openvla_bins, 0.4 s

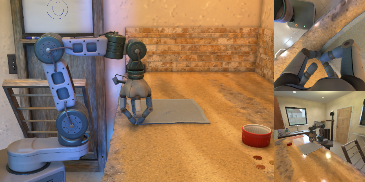R -3 106 1244, 0 96 27, 99 -4 12, 3, tips 0 -7 156, 20 0 125, 0 14 156, -20 0 125. Camera 1526, 0 -96 -27

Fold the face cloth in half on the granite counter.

129 122 127 128 128 128 0 128 128 128 128 128 128 128 124 126 128 128 128
